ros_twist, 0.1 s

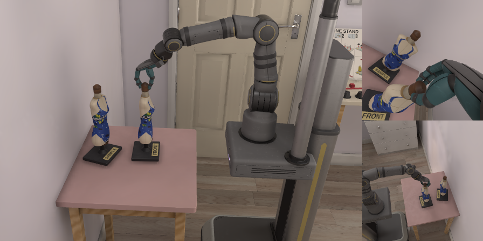R 503 10 1041, -1 1 -100, 92 -40 -1, 21, tips 13 22 104, 20 55 105, 5 56 106. Base. Camera 343 1286 1627, 1 -87 -50, -100 -3 3

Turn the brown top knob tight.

twist: {linear: {x: 0.001, y: 0.004, z: -0.001}, angular: {x: -0.01, y: 0.01, z: -2.10}}
gripper: {position: 0.006}
thumb: {thumb_x: 0.000, thumb_y: 0.000, thumb_z: 0.000}
index: {index_x: 0.000, index_y: 0.000, index_z: 0.000}
middle: {middle_x: 0.000, middle_y: 0.000, middle_z: 0.000}
cmd_vel: {linear: {x: 0.000, y: 0.000}, angular: {z: 0.00}}
